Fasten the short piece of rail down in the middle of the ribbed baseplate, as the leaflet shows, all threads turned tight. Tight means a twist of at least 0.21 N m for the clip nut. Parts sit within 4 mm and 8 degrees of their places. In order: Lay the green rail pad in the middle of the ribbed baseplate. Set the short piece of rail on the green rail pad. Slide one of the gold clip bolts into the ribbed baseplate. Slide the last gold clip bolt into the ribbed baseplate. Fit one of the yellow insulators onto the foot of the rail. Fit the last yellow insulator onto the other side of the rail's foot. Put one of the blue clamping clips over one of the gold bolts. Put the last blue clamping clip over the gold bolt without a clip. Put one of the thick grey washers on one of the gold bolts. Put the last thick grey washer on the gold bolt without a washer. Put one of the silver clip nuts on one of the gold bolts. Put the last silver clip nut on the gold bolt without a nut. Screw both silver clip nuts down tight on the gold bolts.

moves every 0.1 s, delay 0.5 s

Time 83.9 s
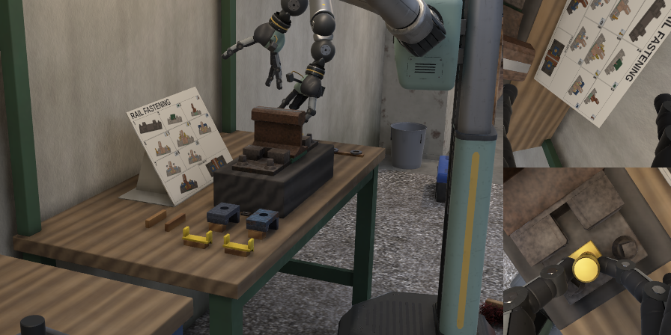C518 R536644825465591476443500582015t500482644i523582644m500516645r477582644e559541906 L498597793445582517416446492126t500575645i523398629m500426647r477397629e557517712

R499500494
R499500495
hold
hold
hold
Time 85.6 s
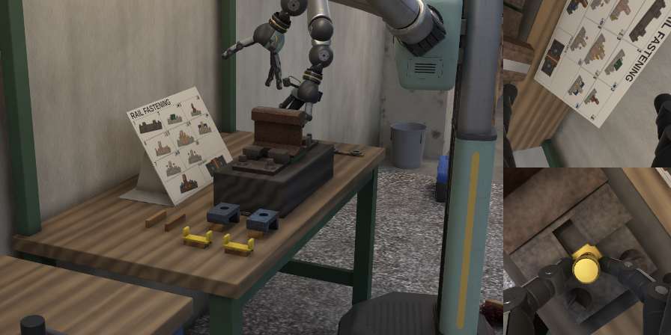C518 R534647821463590478447499585021t500480644i523582644m500518645r477582644e556543901 L498597793445582517416446492126t500575645i523398629m500426647r477397629e557517712

R499505512493498509500t500499503m500506505
R499505511493499508500m500499502
R500506508494499506500t500504500i500501499m500495500
R500508505497499504500t500505500m500495500e509517517
R500509502499500503500t500505500m500495500e504513507
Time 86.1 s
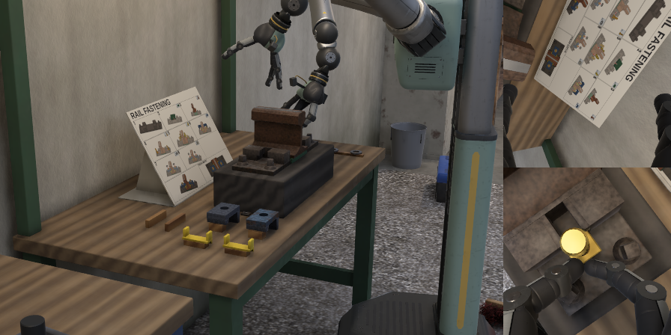C518 R536649827454583469445500583011t500484644i523601631m500513646r477601630e560548912 L498597793445582517416446492126t500575645i523398629m500426647r477397629e557517712

R501510500t500505500m500495500e501512503
R500509497t500505500m500496500e499510499
R499507495499500500500t500503499m500495498r500500501e495506496
R497504492t500510496i500495504m500485493r500495504e493503492
R496501489t500504498i500494505m500492496r500494505e491502489
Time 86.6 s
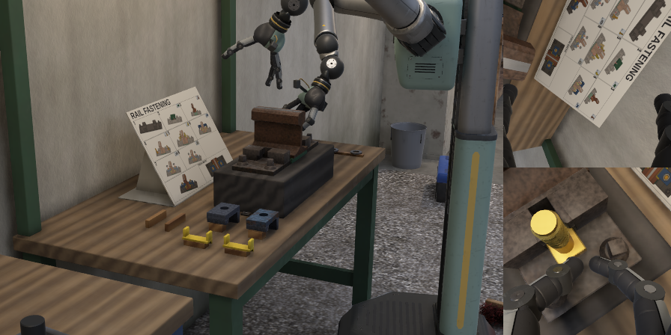C518 R535653830447577464444500583000t500490645i523603629m500508647r477603629e566559924 L498597793445582517416446492126t500575645i523398629m500426647r477397629e557517712

R495498486t500503499i500494505m500494498r500492506e491501487
R495499487t500502499i500494505m500495498r500498502
R495499488i500494505
R497500491t500501499i500494504
R499500495i500497502
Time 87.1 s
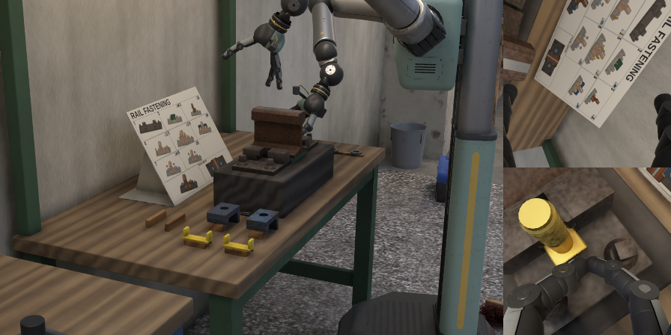C518 R533656827447577463444501583000t500493644i523599632m500506647r477597634e563562921 L498597793445582517416446492126t500575645i523398629m500426647r477397629e557517712

R500499498500500500500t500503498i500500499m500491496r500503498
Rt500509495i500499501m500482490r500501499
Rt500514492i500495503m500475485r500499501
R500497500t500508496i500493504m500484491r500493505
R505490504t500500499i500493504m500494497
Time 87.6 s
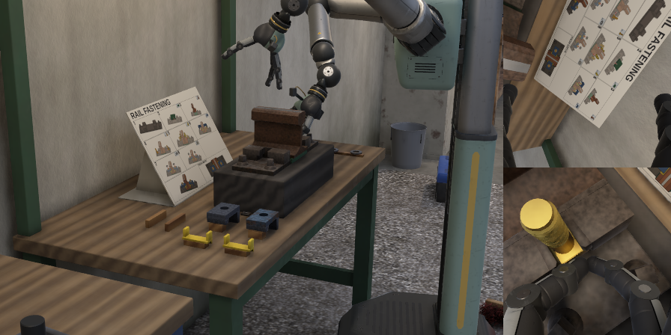C518 R531656822448577463444501583000t500493644i523591638m500507647r477594637e560562916 L498597793445582517416446492126t500575645i523398629m500426647r477397629e556517712

R511480508t500498500i500495503m500498499
R512469512500502500500t500493501i500502499m500504500r500501499
R508459515501503499500t500484501i500512493m500516501r500509493
R501453515501505498500t500479501i500515490m500523501e512452502
R493451515501507497500i500513491r500509493e515451501
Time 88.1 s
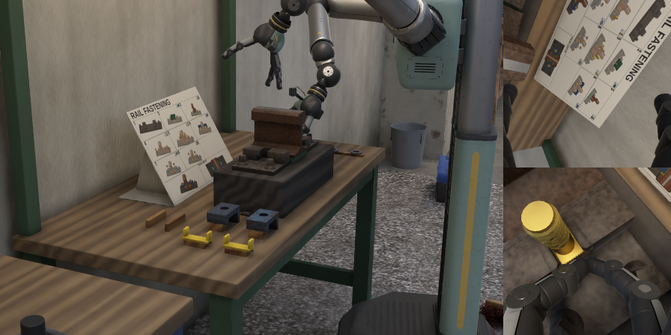C518 R532654823448577463444501583000t500492643i523585642m500505646r477589640e560561916 L498597793445582517416446492126t500575645i523398629m500426647r477397629e556517712

R483455518501508497500r500508493e520460508
R474461522501508497500t500495500m500504500
R468472527501509497500i500504496
R464481531501509498500i500503497
R461489533501510498500t500501500m500499499
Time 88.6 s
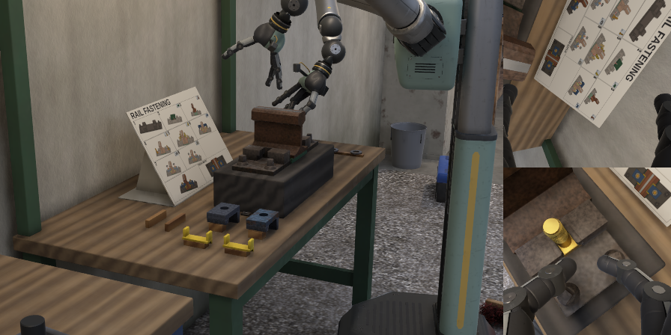C518 R534633830447578467450502586032t500475645i523597634m500524647r477597634e566540919 L498597793445582517416446492126t500575645i523398629m500426647r477397629e557517712

R460495534501510498500i500501499e505501506
R461498533501510498500
R461499533501510499500t500501500m500499500
R461500534502511499500
R461500533501511499500
